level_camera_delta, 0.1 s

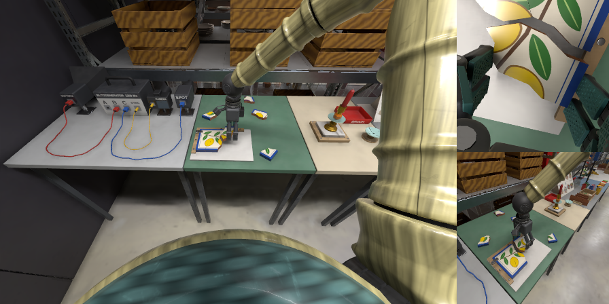R 19 522 606, 0 100 0, 3 0 100, 86. Camera 577, 0 74 67, 100 0 0

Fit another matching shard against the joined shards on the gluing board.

R501501501501500499486
